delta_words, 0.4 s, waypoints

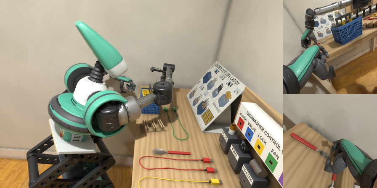R 190 565 1281, 0 100 -1, 5 1 100, 18, tips 17 24 106, 17 70 108, 6 44 75, -10 40 66, -21 39 60. L -43 577 1202, 30 87 -38, -92 37 13, 19, tips 16 -23 107, 17 -71 108, 6 -43 74, -10 -41 66, -21 -40 59. Base. Camera 583, 3 43 90, 100 -7 0

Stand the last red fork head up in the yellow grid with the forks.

R down 25 away 1 tipaway 0 open 1t500500500i500500500m500500500r500501499l500500500 L right 0 open 1t500500500i500500500m500500500r500500500l500500500 B500500500
